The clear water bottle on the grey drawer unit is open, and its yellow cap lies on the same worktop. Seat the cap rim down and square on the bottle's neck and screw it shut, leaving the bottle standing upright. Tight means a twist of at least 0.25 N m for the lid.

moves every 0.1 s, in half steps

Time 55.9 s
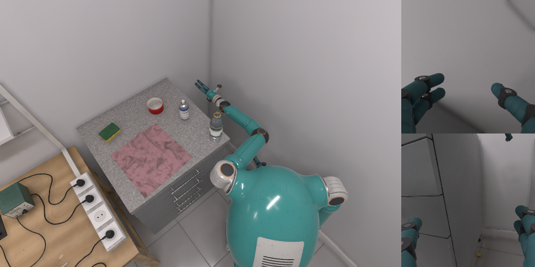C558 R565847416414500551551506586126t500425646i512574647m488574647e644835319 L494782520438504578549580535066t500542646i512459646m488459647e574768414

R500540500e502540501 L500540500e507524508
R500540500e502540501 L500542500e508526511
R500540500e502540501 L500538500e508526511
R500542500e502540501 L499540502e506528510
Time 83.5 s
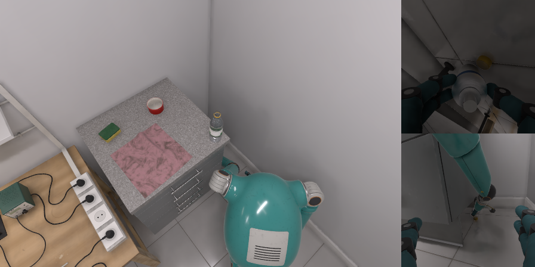C558 R573921411414499551551506586126t500425646i512574647m488574647e635882319 L485961474427564525514550414041t500533645i512476646m488473646e549870412

L514500494
L518500491
L523498489
L526498488
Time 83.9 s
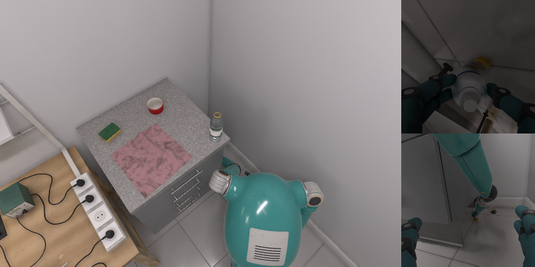C558 R573921411414499551551506586126t500425646i512574647m488574647e635882319 L489961472427564525513549414041t500533645i512476646m488473646e552869410

L529500487
L529500487
L529498487
L527498486
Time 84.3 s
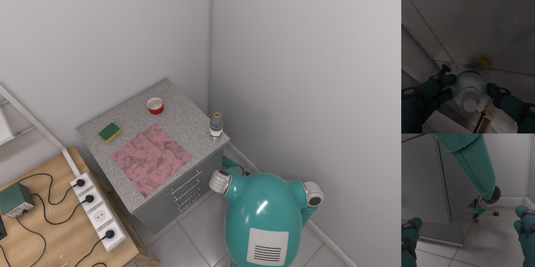C558 R573921411414499551551506586126t500425646i512574647m488574647e635882319 L495961470427564525514549414041t500533645i512476646m488473646e557869407

L526500488
L521500490
L515500492
L509498495
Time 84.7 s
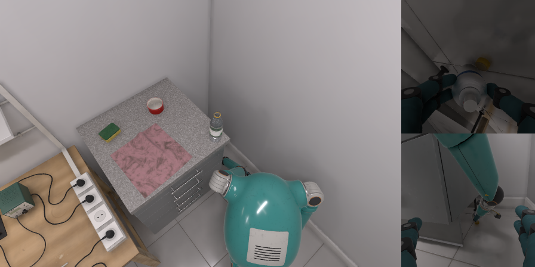C558 R573921411414499551551506586126t500425646i512574647m488574647e635882319 L499961468427564525513550414041t500533645i512476646m488473646e560868405

L505498498
hold
hold
hold
hold
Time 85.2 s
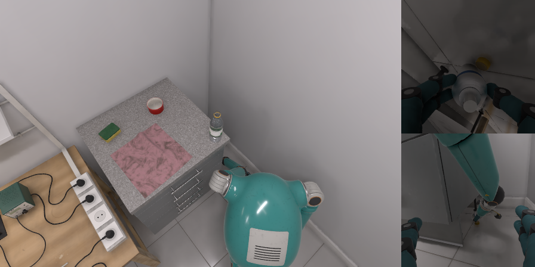C558 R573921411414499551551506586126t500425646i512574647m488574647e635882319 L500961467427564525514549414041t500533645i512476646m488473646e560868405

L503500499498498499500
L507502499496496498500
L514500498495494496500
L520496496494492495500
